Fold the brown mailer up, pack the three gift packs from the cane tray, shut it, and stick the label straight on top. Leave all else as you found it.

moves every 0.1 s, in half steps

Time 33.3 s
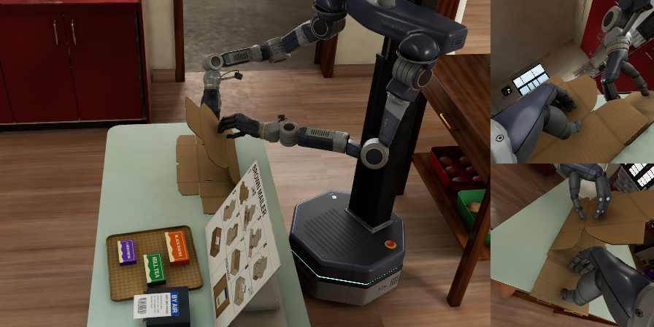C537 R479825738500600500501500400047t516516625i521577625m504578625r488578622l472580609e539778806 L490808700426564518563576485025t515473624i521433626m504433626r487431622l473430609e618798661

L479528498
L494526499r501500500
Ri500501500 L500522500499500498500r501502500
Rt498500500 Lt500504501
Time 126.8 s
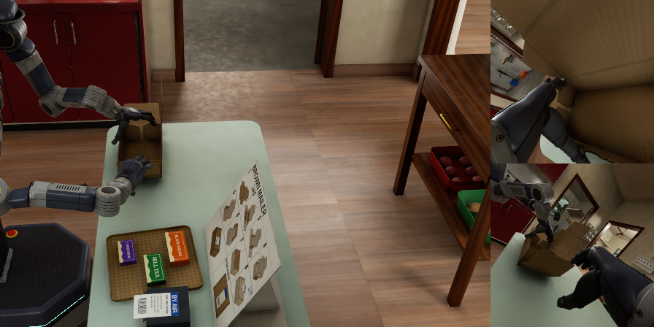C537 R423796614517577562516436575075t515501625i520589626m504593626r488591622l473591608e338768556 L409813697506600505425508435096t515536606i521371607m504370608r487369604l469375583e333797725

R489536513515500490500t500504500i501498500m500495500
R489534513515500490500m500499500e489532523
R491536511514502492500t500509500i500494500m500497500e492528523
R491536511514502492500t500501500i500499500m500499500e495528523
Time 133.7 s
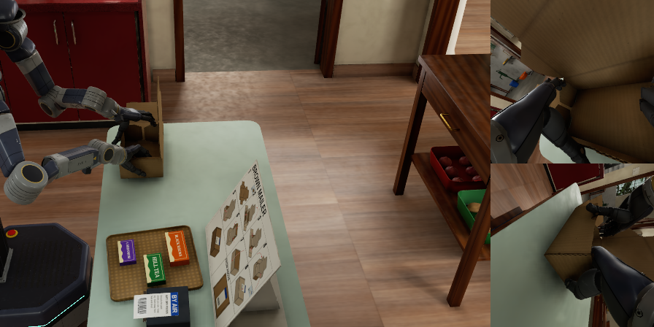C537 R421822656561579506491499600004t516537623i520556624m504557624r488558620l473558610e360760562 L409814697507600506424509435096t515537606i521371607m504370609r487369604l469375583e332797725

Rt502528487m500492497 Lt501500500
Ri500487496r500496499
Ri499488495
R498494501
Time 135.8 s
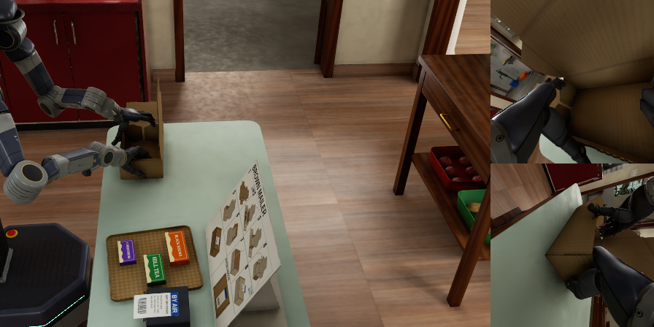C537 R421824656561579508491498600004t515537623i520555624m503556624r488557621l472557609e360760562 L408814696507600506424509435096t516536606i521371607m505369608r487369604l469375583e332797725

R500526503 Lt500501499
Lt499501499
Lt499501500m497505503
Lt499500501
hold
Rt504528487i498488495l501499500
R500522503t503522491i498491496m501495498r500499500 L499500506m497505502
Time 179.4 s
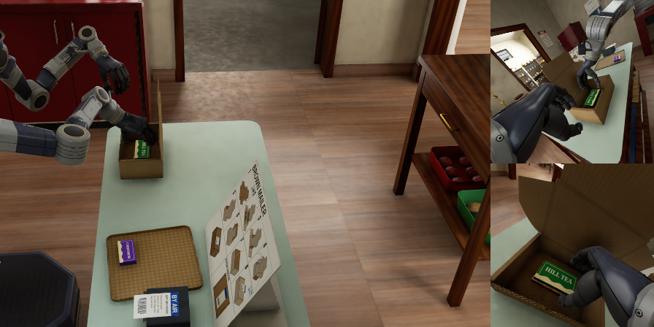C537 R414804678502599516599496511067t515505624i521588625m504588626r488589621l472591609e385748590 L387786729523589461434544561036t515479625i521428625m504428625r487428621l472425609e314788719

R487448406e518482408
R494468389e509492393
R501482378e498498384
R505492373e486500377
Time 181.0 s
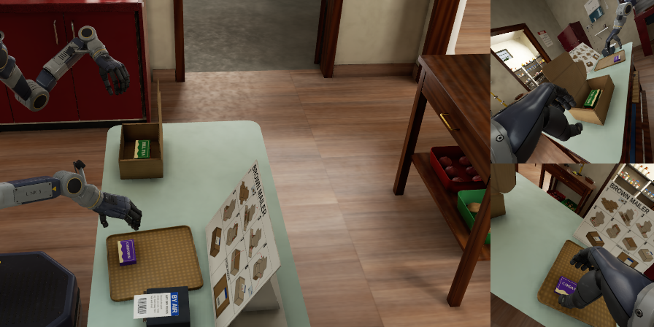C537 R417805570500599516597496523067t515505624i521588625m504588626r488589621l472591609e341733503 L387786728523589461434544561036t515479625i521428625m504428625r487428621l472425609e314788719

R500510428
R500502476
hold
hold
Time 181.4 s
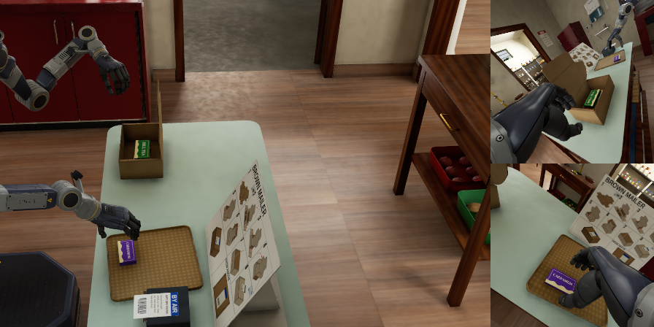C537 R417806564500599516597496524067t515505624i521588625m504588626r488589621l472591609e336729501 L387786728523589461434544561036t515479625i521428625m504428625r487428621l472425609e314788719

hold
hold
R497498502
hold
hold
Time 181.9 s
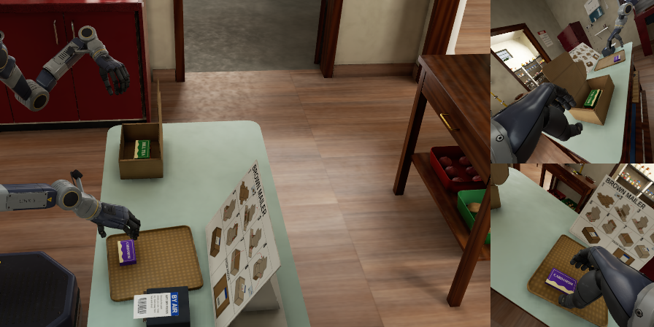C537 R417805565500599516597496524067t515505624i521588625m504588626r488589621l472591609e336729501 L387786728523589461434544561036t515479625i521428625m504428625r487428621l472425609e314788719

hold
R511532505
R521562509e532548514
R520566508500502500500e528550515
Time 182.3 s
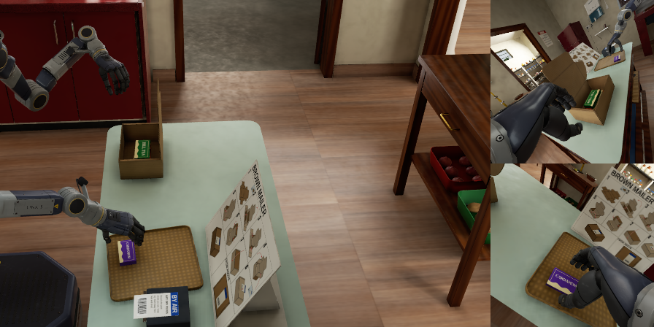C537 R420814566499599516597497524068t515505624i521588625m504588626r488589621l472591609e340734503 L387786728523589461434544561036t515479625i521428625m504428625r487428621l472425609e314788719

R512556503e519542513
R504546502
R498536501
R497520500
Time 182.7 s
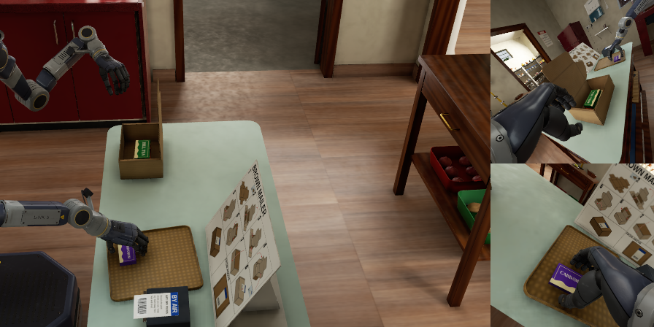C537 R421824567499599516597497523068t515505624i521588625m504588626r488589621l472591609e342742505 L387786728523589461434544561036t515479625i521428625m504428625r487428621l472425609e314788719

R499506498
hold
hold
Rt500504500i500496500m500496500r500496500l500496501
Ri500495500m500495500r500495500l500495501
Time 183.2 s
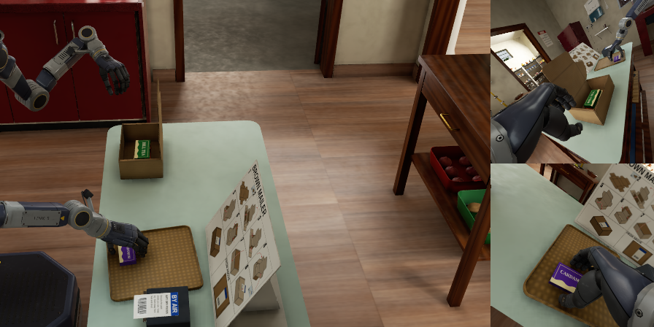C537 R422824566500599516597497523064t515507625i521586625m504586626r488587621l473588609e342743505 L387786728523589461434544561036t515479625i521428625m504428625r487428621l472425609e314788719

Rt500504500i500495500m500495500r500495500l500495500
Rt500504500i500495500m500495500r500495500l500496500
Rt500504500i500495500m500495500r500495500l500496500
Rt500504500i500495500m500495500r500495500l500496500
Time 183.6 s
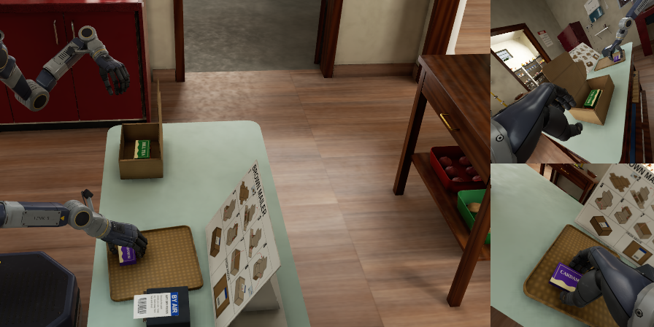C537 R422824566500599516597497523052t515512624i521579625m504579626r488580621l473582610e342743505 L387786728523589461434544561036t515479625i521428625m504428625r487428621l472425609e314788719

Rt500504500i500495500m500494500r500495500l500496500
Rt500504500i500495500m500494500r500495500l500496500
Rt500504500i500495500m500494500r500495500l500496500
Rt500499500i500498500m500499500r500495500l500496500
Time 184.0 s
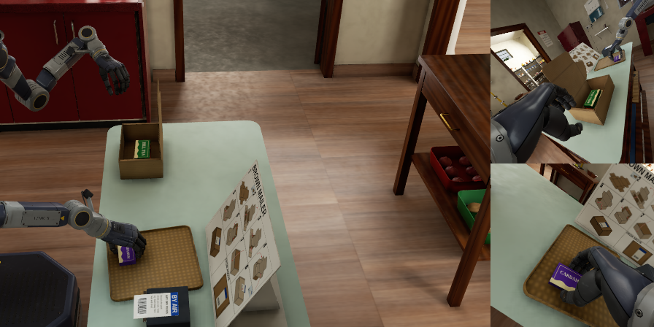C537 R422824566500599516597497523045t515514625i521574626m504574626r488574621l473577609e342743505 L387786728523589461434544561036t515479625i521428625m504428625r487428621l472425609e314788719

Rt500506499i500498499m500499499r500494500l500493500
Rt500512498i500496499m500498498r500498500l500495500
Rt501517498i500494499m500496499
Rt500515498m500496499r500498500
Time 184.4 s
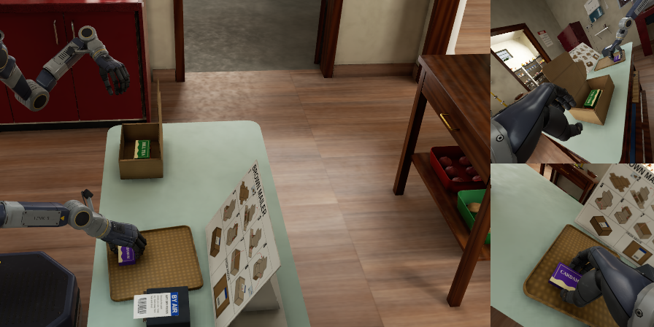C537 R422824566500599516597497523043t516516624i521574625m504574625r488573622l473572609e342743505 L387786728523589461434544561036t515479625i521428625m504428625r487428621l472425609e314788719

Rt500515498i500492499m500495499l500498500
hold
Rr500497499
Rt499515498
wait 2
R498494501
R496470501
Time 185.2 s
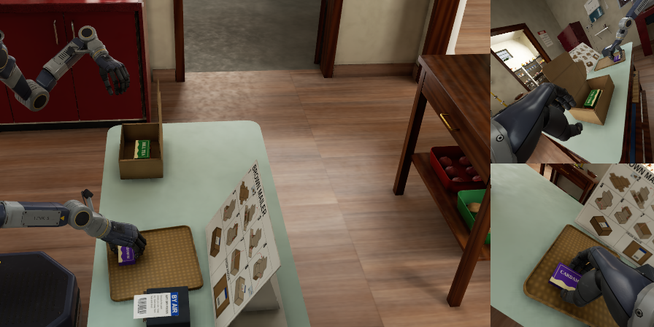C537 R422824566500599516597497523043t515515624i521574625m504573625r487573622l473570609e342743505 L387786728523589461434544561036t515479625i521428625m504428625r487428621l472425609e314788719

R492446503
R494438519500502500500
R498442541500504500500e518484504
R502448575500506500500e538504515
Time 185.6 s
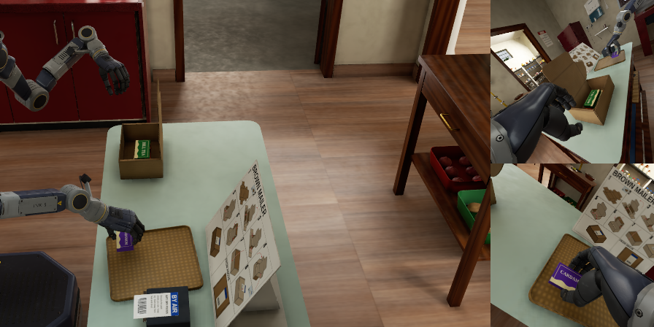C537 R421812571500599516598496522043t515515624i521574625m504573625r487573622l473570609e342738504 L387786728523589461434544561036t515479625i521428625m504428625r487428621l472425609e314788719

R506454601500508500500e563522533
R508458617500510500500e582528549
R505462624500510500500e593524564
R502464626500508500500e596516576
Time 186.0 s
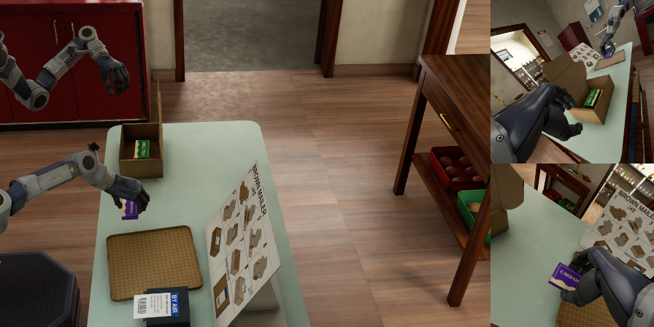C537 R422802596501599516599497515043t515515624i521574625m504573625r487573622l473570609e359743514 L387786728523589461434544561036t515479625i521428625m504428625r487428621l472425609e314788719

R497470626500506500500e593512588
R487480625500504500500e584510597
R479488626e575510604
R475494626e565508611
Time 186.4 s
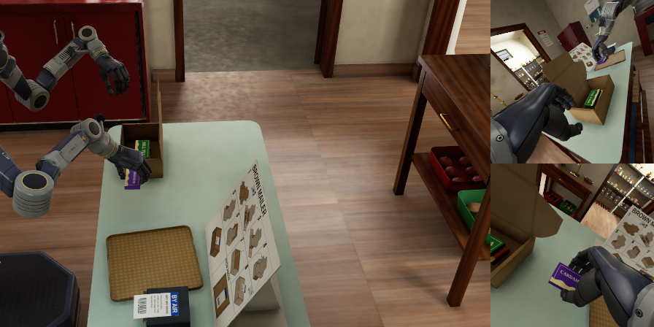C537 R420798624501599516599497511043t515515624i521574625m504573625r487573622l473570609e377745535 L387786729523589461434544561036t515479625i521428625m504428625r487428621l472425609e314788719

R472496629e553510619
R473500627e543506625
R475502626502500499500e531502625
R485504627e519500629
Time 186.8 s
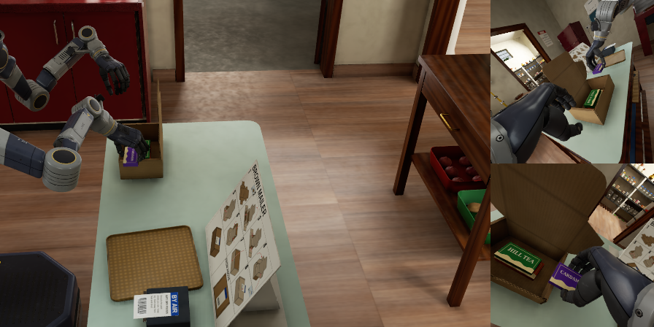C537 R414798653501599516599497511043t515515624i521574625m504573625r487573622l473570609e387746563 L387786729523589461434544561036t515479625i521428625m504428625r487428621l472425609e314788719

R493506628e506500631
R498508627e492500633
R499510619e483496623
R498506570e485500575
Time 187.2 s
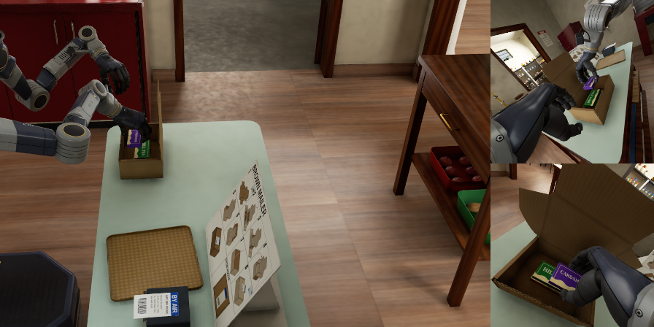C537 R413800682501599515599497511043t515515624i521574625m504573625r487573622l473570609e385745591 L387786729523589461434544561036t515479625i521428625m504428625r487428621l472425609e314788719

R500498520502500499500e493504525
Re500500503
hold
Rt498515498i499493499
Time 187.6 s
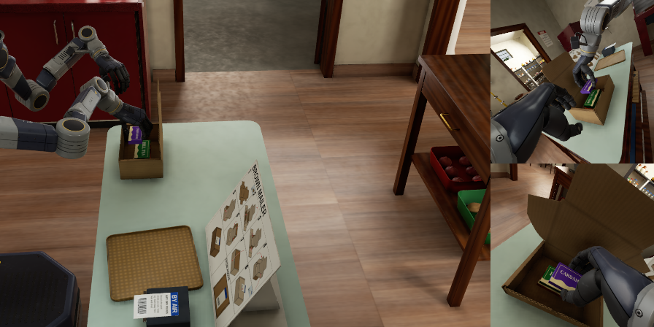C537 R413800684501599516599497511043t515515624i521574625m504573625r487573622l473570609e384745594 L387786728523589461434544561036t515479625i521428625m504428625r487428621l472425609e314788719

R497500500
hold
R498500497
hold
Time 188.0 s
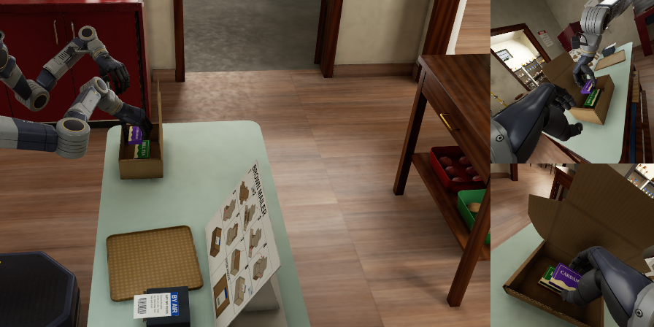C537 R413801685502599516599497511043t514515624i521573625m504573625r487573622l473570609e384746594 L387786729523589461434544561036t515479625i521428625m504428625r487428621l472425609e314788719

hold
hold
R506524498
R514548500
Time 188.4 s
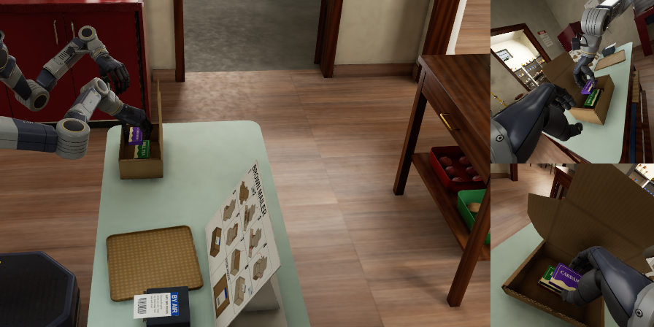C537 R414803684501599516599497511043t514515624i521573625m504573625r487573622l473570609e384747594 L387786729523589461434544561036t515479625i521428625m504428625r487428621l472425609e314788719

R516552498
R512544499
R504534499
R500522497e497504507
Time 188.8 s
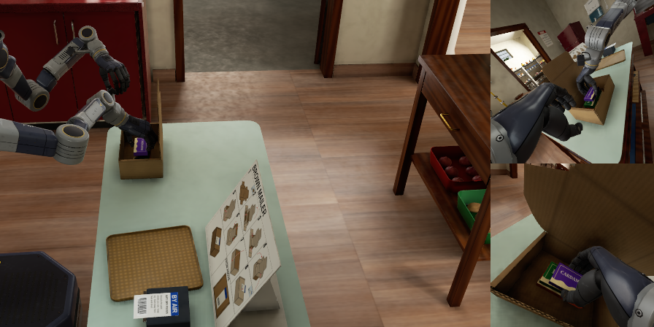C537 R417813685501599516599497511043t514515624i521573625m504573625r487573622l473570609e382752595 L387786729523589461434544561036t515479625i521428625m504428625r487428621l472425609e314788719

R500510497
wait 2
Rt500512498i500495499m500497499r501498499
Rt500504500i500498500m500499500r500499500
Rt500499500i500501500m500501500r500501500l500501500
Rt500498500i500502500m500502500r500502500l500503500
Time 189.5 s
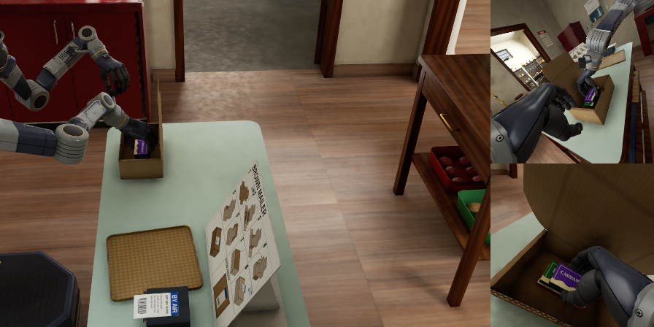C537 R417815685502599516599497511045t514514625i521574625m504574625r487573622l473570609e382751595 L387786729523589461434544561036t515479625i521428625m504428625r487428621l472425609e314788719

Rt500497500i500504500m500504500r500504500l500504500
Rt500496500i500504500m500505500r500505500l500505500
Rt500494500i500509500m500509500r500510500l500513500
Rt500497500
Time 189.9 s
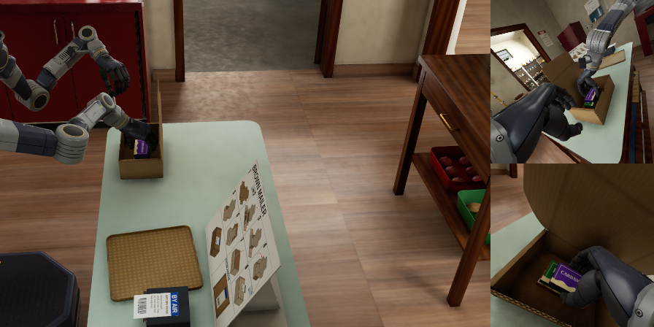C537 R417815685502599516599497511056t514509625i521580625m504580625r488580622l472578610e382752595 L387786729523589461434544561036t515479625i521428625m504428625r487428621l472425609e314788719

Rt501499500
Rl500504499
hold
Rl500502500
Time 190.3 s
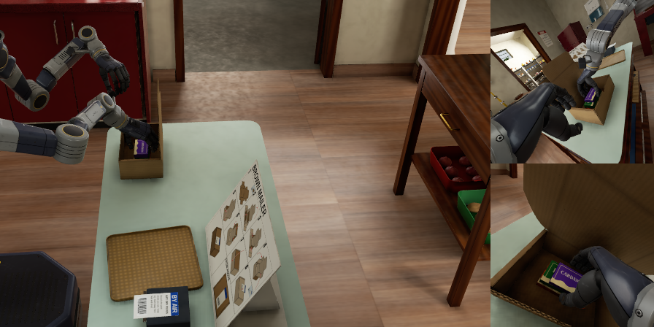C537 R417815685502599516599497511061t515508624i521585625m504585625r488585621l472587609e382752595 L387786729523589461434544561036t515479625i521428625m504428625r487428621l472425609e314788719

hold
hold
R497492495
R488464484
R481434467
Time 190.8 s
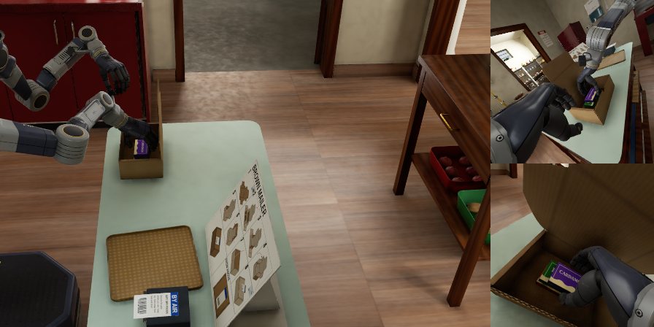C537 R416812683502599516599497511061t515508624i521585625m504585625r488585621l472588609e383751593 L387786729523589461434544561036t515479625i521428625m504428625r487428621l472425609e314788719

R477430440e521476440
R478444418e520478422
R488466401e512490407
R496482392e503498397
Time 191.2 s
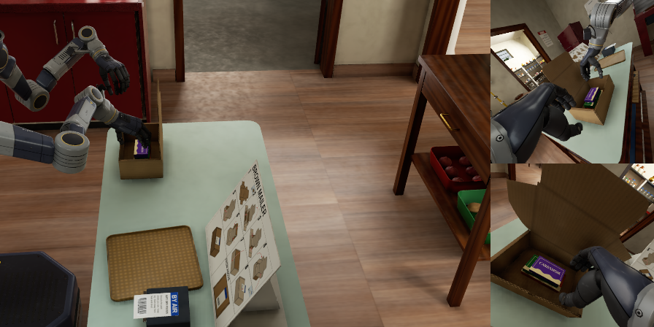C537 R413799667502599516599496511061t515508624i521585625m504585625r488585621l472588609e387747576 L387786729523589461434544561036t515479625i521428625m504428625r487428621l472425609e314788719

R500490387e492502393
R499494385498500501500e484500391
R500494384e474496388
R500494384e464496391
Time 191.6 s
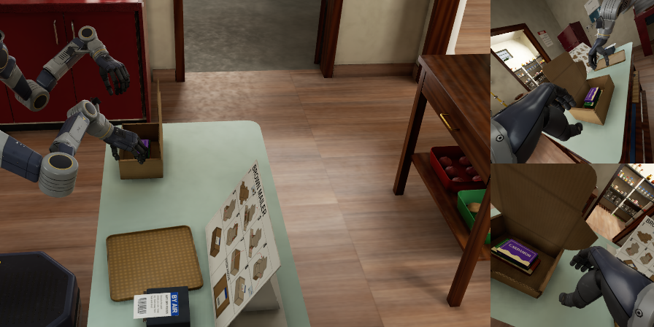C537 R413798642502599516599496511061t515508624i521585625m504585625r488585621l472588609e384746551 L387786729523589461434544561036t515479625i521428625m504428625r487428621l472425609e314788719

R496494385498502497500e456492394
R490492387497504492500e448490400
R481488388495506486500e438492404
R474488388493506480500e429492411
